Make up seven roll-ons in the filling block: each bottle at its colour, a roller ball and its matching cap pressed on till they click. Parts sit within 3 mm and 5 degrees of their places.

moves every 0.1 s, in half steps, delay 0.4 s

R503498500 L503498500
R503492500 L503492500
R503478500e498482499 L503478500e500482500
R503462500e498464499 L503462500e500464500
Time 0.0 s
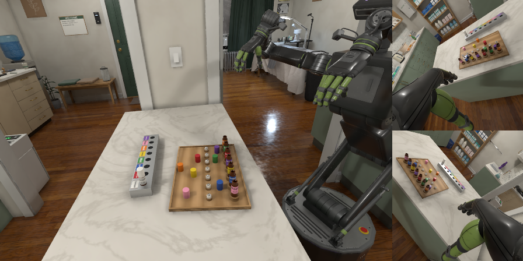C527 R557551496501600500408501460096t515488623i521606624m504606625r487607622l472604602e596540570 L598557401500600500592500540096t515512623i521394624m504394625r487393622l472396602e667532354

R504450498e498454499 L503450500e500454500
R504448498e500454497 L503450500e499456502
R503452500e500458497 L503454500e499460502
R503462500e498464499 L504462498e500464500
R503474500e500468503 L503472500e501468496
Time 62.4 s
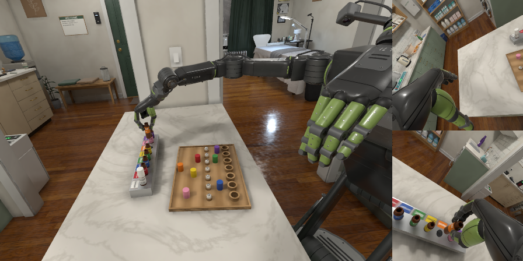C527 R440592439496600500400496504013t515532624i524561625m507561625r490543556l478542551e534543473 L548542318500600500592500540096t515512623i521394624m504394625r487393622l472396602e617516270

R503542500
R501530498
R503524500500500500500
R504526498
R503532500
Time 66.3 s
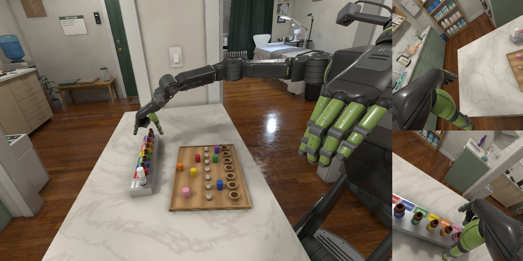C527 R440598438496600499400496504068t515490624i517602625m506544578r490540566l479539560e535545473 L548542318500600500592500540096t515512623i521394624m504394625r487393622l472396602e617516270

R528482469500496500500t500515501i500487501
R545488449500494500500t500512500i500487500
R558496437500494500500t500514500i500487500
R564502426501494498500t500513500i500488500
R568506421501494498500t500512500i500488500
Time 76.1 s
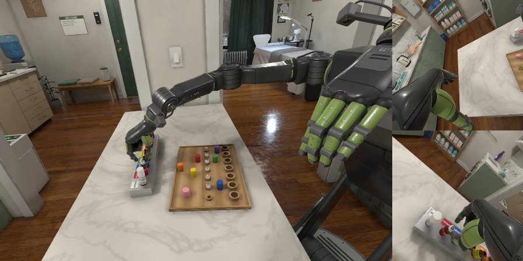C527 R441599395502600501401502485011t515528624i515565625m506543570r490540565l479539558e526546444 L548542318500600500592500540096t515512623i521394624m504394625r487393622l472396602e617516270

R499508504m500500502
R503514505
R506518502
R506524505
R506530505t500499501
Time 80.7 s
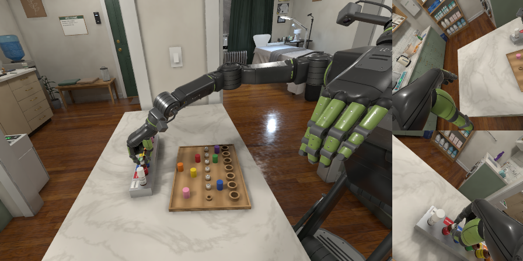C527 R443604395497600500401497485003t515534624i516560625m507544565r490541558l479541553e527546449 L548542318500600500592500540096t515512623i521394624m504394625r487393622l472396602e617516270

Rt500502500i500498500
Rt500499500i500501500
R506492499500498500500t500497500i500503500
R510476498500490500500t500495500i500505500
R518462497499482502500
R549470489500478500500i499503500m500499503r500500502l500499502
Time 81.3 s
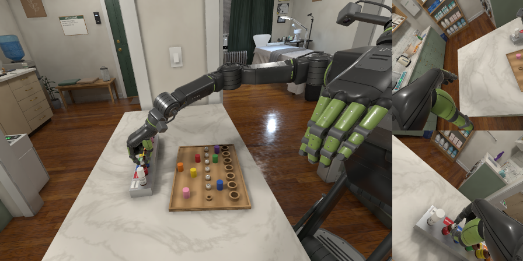C527 R443604395497600500401497485004t515534624i516560625m507545565r490542558l479541552e527546448 L548542318500600500592500540096t515512623i521394624m504394625r487393622l472396602e617516270

R582490480500478500500m500498504l501498503
R600506474500478500500t500499500m500498505r500499506l500499505
R604514472500478500500m500498504l500499504
R605520471501478498500t500499500m499500502r500499505l500500503
R605524471501478498500m499500502r500500502
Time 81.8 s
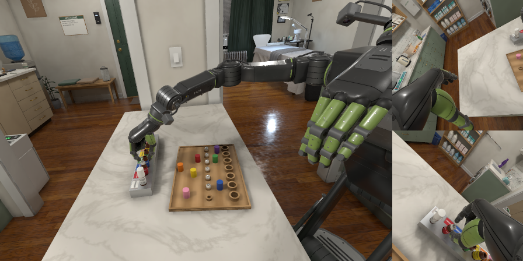C527 R450598393497600499404497472011t515529624i515566625m507544566r490542559l479540553e529544458 L548542318500600500592500540096t515512623i521394624m504394625r487393622l472396602e617516270

R604526472500478500500r500500502l500500501
R601528472498478499500m500500502l500500501
R591528475500478497500m500501502
R582530477501480498500
R558526483500488500500
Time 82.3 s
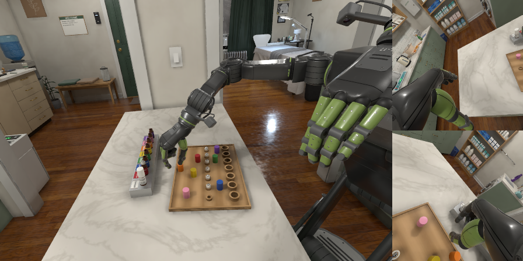C527 R475602386496600499411496455011t515528624i515566625m506542571r490540565l479539558e531545467 L548542318500600500592500540096t515512623i521394624m504394625r487393622l472396602e617516270

R535522490m500501501
R517512496m500501501
Rm500501501
hold
hold
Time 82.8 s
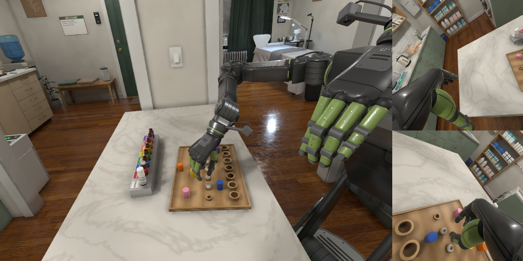C527 R498610379497600498420496440012t515528624i515566625m506542573r490540566l478539559e533549470 L548542318500600500592500540096t515512623i521394624m504394625r487393622l472396602e617516270

hold
hold
R500498500
hold
R502498501
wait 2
R502516501
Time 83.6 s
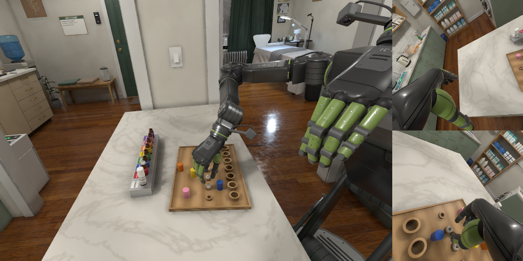C527 R499612379497600498420496440012t515528624i515566625m506543574r490540566l478539559e533550469 L548542318500600500592500540096t515512623i521394624m504394625r487393622l472396602e617516270

R500532500
R501536498
R503528500
R503516500
hold
hold
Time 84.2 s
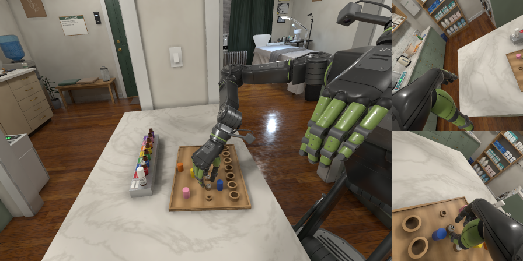C527 R499617379497600498420497440012t515528624i515566625m506543574r490540566l478539559e533552469 L548542318500600500592500540096t515512623i521394624m504394625r487393622l472396602e617516270

hold
R502496501t500504500i500495500
R502492501
Rt500505500i500495500
Rt501500500i500498500
Rt501504499i501495499m500500499r500500499l501500499
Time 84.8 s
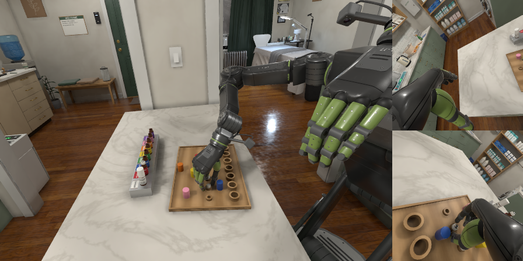C527 R499620379497600498420497440012t515528624i515566625m506543574r490540566l478539559e533554468 L548542318500600500592500540096t515512623i521394624m504394625r487393622l472396602e617516270

Rm500500497r500500497l501500497
Rt500505499
R502494501m500500497r500500497
R500480503500508500500m500500497r500500497l500501498
R493464505500516500500i500497499r500501498
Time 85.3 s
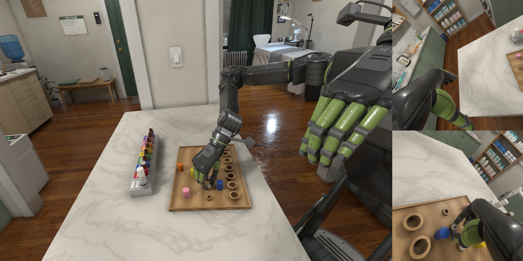C527 R499619379497600498420496440006t515531624i516560625m506544573r490540566l479539559e533553469 L548542318500600500592500540096t515512623i521394624m504394625r487393622l472396602e617516270

R469454516500518500500m500500498e497476497
R444454526500518500500e499472504
R426460535500520500500
R418466539500520500500
R414466540500520500500
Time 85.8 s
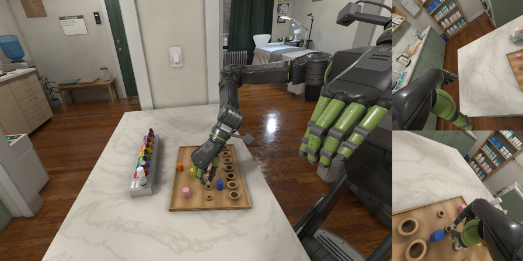C527 R497614380497600498416497446004t515532624i516559625m506544569r490541561l479540555e533552469 L548542318500600500592500540096t515512623i521394624m504394625r487393622l472396602e617516270

R417470540500520500500
R417472540502520501500t500505499i500496499r500500499
R416472542500518503500m500500499l500500499
R414474540499518502500t501506499i501495499m500500498r499501498
R417476540500520500500t501507498i501493498l500501498
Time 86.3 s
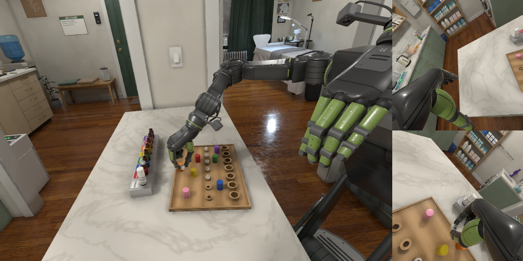C527 R476605390498600499407497463004t515532624i516559625m506544568r490541561l479540555e533546469 L548542318500600500592500540096t515512623i521394624m504394625r487393622l472396602e617516270

R425482537502520501500m500500498r500501498
R435488531500518503500m500501498
R454498521500512503500
R473504514
R489504507
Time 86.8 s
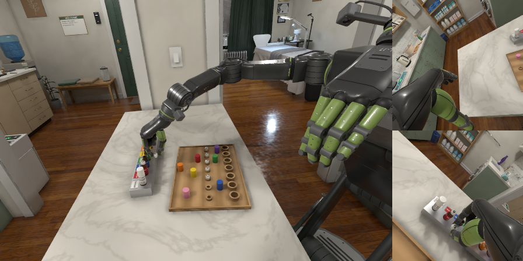C527 R452599401498600499402498480003t515533624i516559625m506544567r490542559l478541553e530544463 L548542318500600500592500540096t515512623i521394624m504394625r487393622l472396602e617516270

R499500502
hold
hold
hold
hold
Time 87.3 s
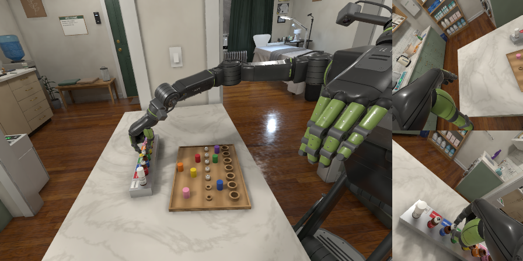C527 R442599406497600500401497487003t515533624i516559625m507545565r490542558l478541553e528545457 L548542318500600500592500540096t515512623i521394624m504394625r487393622l472396602e617516270

hold
R504496498
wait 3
R503502503
R503508503
R503516503
R503518500
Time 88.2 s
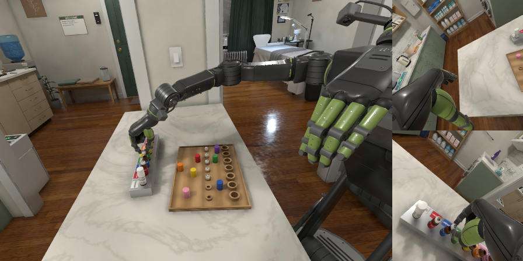C527 R442599406496600500401496487003t515533624i516559625m507545565r490542558l478541553e528545457 L548542318500600500592500540096t515512623i521394624m504394625r487393622l472396602e617516270

R503512500
hold
hold
Rt501505499i501495499r500500499
Rt500502500i500498500
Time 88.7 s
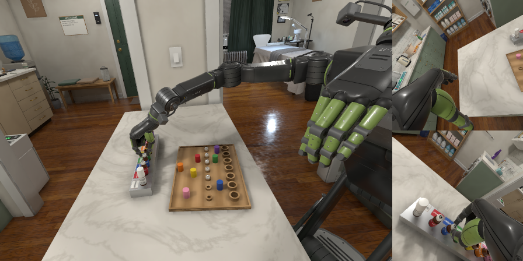C527 R442603406496600500401496487003t515533624i516559625m507545565r490542558l478541553e529547457 L548542318500600500592500540096t515512623i521394624m504394625r487393622l472396602e617516270

Rt500499500i500501500r500500501
Rt500497500i500503500r500500501
Rt500495500i499504500
Ri499504500
Rt500498500i499503500m500499503r500500502l500500502
Ri500502500m500498504r500500503l500500503
Rm500500503r499501503l500498505
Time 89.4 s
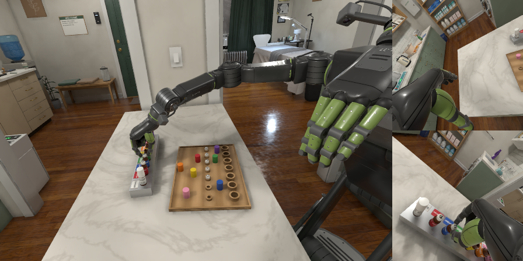C527 R442603406496600500401496487008t515530624i516562626m507545565r490542559l478541553e529547457 L548542318500600500592500540096t515512623i521394624m504394625r487393622l472396602e617516270

Ri500501500m500500502r500500502l501498503
R503494500m500500502r500500502l501499503
R503482500m500500502r500500502
R501470498500500497500m500500502r500500502l500500502
R491472498502500486500m500500502r500499501
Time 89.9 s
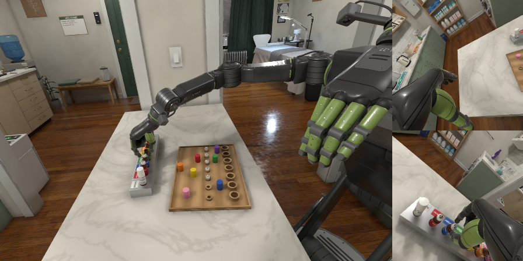C527 R442603406496600500401496487011t515528624i515565626m507544568r490542562l478540557e529547457 L548542318500600500592500540096t515512623i521394624m504394625r487393622l472396602e617516270

R482482493504500477500m500500502r500499501
R479490491502500478500m500500502
R481496492m499500502r500499501
R487502497m499500502
R497508500r500499501
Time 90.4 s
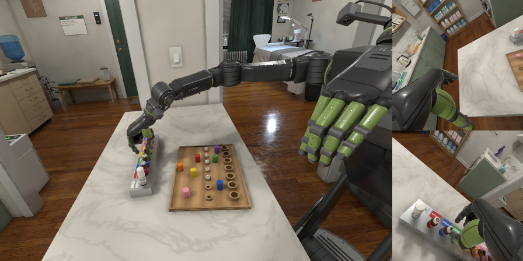C527 R440598406506600501401506487011t515528624i515566626m507543572r490542565l479539560e527544448 L548541318500600500592500540096t515512623i521394624m504394625r487393622l472396602e617516270

R505514504m500500501
R505516504
R505522504t500499500
R505528504
R502530504
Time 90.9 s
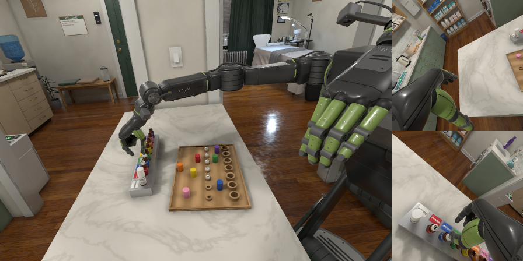C527 R437600404511599501401511487011t515528624i515566626m506543574r490540566l479539560e526545437 L548542317500600500592500540096t515512623i521394624m504394625r487393622l472396602e617516270

Rt501498501
Rt501497502
R502528507
hold
Rt502496502
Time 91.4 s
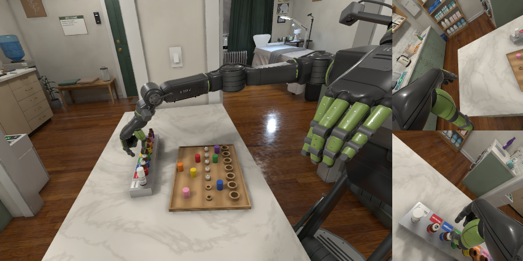C527 R437600404510599501401510487010t514529623i515566626m506543574r490540566l479539560e526546436 L548542317500600500592500540096t515512623i521394624m504394625r487393622l472396602e617516270

R501516506
R501494506
R503484505502500507500t501496501
R515486504499500517500t500498500
R528490507496500523500t499501499
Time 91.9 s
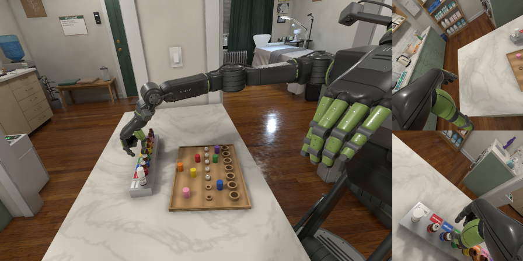C527 R437600404511599501401511487010t515529624i515566626m506543574r490540566l479539560e526545435 L548542317500600500592500540096t515512623i521394624m504394625r487393622l472396602e617516270

R533498507496500520500t499502499
R526512501
R517524496
R508522496
R504514498
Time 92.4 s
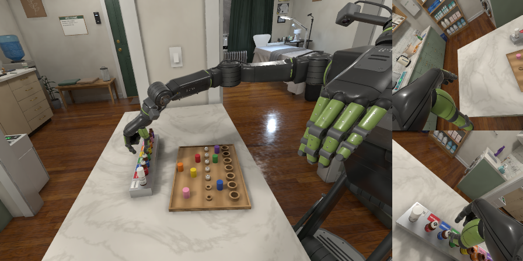C527 R440598406497600500401497487013t515527625i515566626m506543574r490540566l479539560e528544454 L548541318500600500592500540096t515512623i521394624m504394625r487393622l472396602e617516270

R504506501
hold
R504496501499500502500
hold
hold
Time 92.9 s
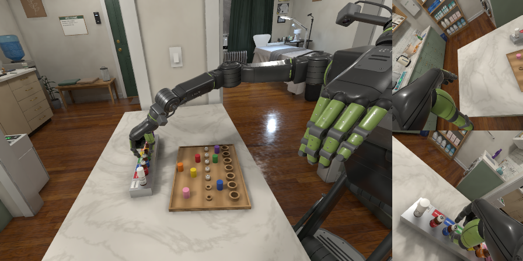C527 R442603405497600500401497487012t515527625i515566626m506543574r490540566l479539560e528546456 L547542317500600500592500540096t515512623i521394624m504394625r487393622l472396602e617516270

Rt500505500i500494500
hold
Rt500505500i501493500
Rt500505500
Rt500504499i501494498m500500499r500500499l500500499
Rt501507498i501492497m500500497r500500497l500500497
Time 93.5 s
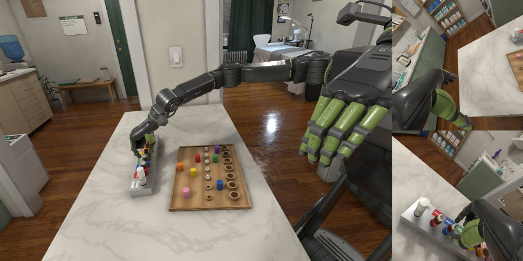C527 R442603405497600499401497487011t515528625i515565626m506543574r490540566l479539560e528546456 L548542318500600500592500540096t515512623i521394624m504394625r487393622l472396602e617516270

R503494500t501505498i501493498l501500497
R503484500t501509498i501492498m500500497r500500497
R503478500m500500497r500500497l501501498
R503484500m500500497l500500498
Rt500507498m500500497r500500497l500500498
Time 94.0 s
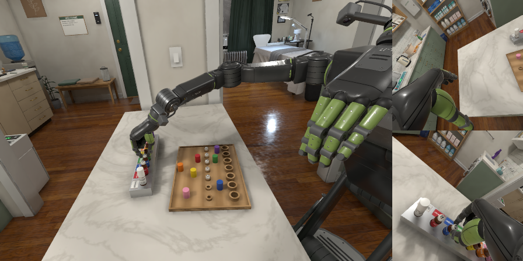C527 R442603405497600499401497487004t515532625i516559625m506543573r490540565l478539559e528546456 L548542318500600500592500540096t515512623i521394624m504394625r487393622l472396602e617516270

Rt500506498i501494498m500500497r500501498l500500498
Rt500505498l500501499
R503500500t501505499i501496499m500500499
R503508500t501507498i501494498m500500501r499501501
R504514501t501509498i501493498m500501500r499501500
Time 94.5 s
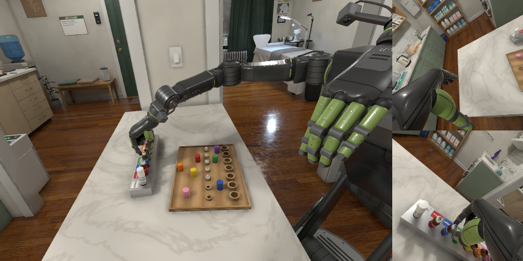C527 R442601405497600499401496487003t515533625i516559626m506544569r490540561l479540555e528545456 L548542318500600500592500540096t515512623i521394624m504394625r487393622l472396602e617516270

R504510501i501492498m500500499r500501499l500500499
Rm500500498
Rm500500498r500501498
Rt501506498i501493498r500500499
Rt500504499i500496499m500501500
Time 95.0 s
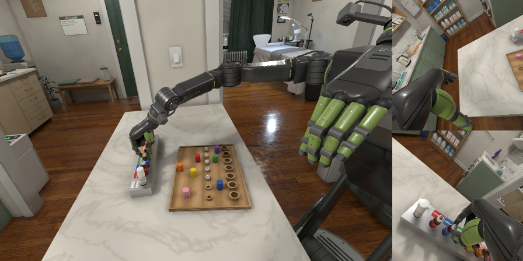C527 R442603405497600499401497487003t515533624i516558626m506544567r490541560l478541554e528546456 L548542318500600500592500540096t515512623i521394624m504394625r487393622l472396602e617516270

R503498500t500501500i500499500m500500501r500500501
Rt500499500i500502500
Rt500497500i500503500
R504490498t500494499i499508499m500499501r500500501l500500501
R507470498t500494500m500499503r500500502l500500502e498480499
R522456495t500498500i499505499m500499505
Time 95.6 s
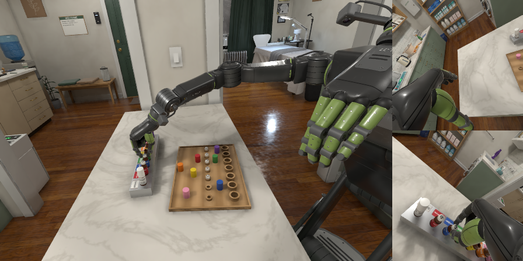C527 R442603405497600499401496487005t515532625i516559626m506545566r490542558l478540553e528546456 L548542318500600500592500540096t515512623i521394624m504394625r487393622l472396602e617516270

R557466488500502500500i500501500m500500505r500500502l500500502
R589488478m500500505r500500502
R603504474i500499500m500500502l500500502
R606516473m500500502r500500502
R606524473501502498500r500500502l500500502
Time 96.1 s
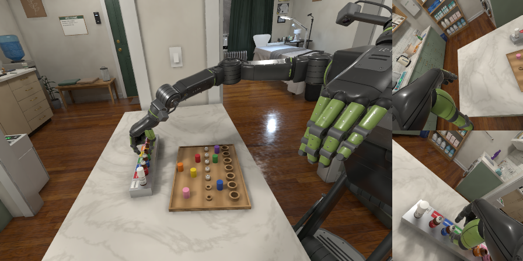C527 R444598405496600499401496487014t515526624i515567625m506543569r490542560l478540555e529543458 L547542318500600500592500540096t515512623i521394624m504394625r487393622l472396602e617516270

R607528472
R605530471r500499501
R603532474r500499501l501500501
R595532477500502500500
R579532480r500499501l501499501
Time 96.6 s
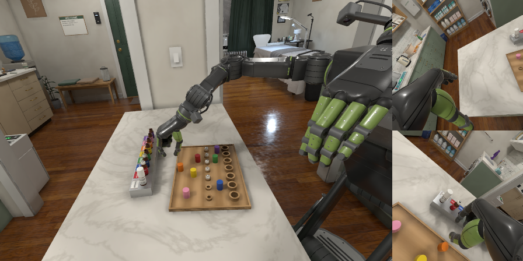C527 R473601397496600500401496489012t515527624i515567625m507543574r490542564l478540557e533543470 L548542318500600500592500540096t515512623i521394624m504394625r487393622l472396602e617516270

R554528485
R532524490500500497500r500499501
R515512494
R506502499
hold
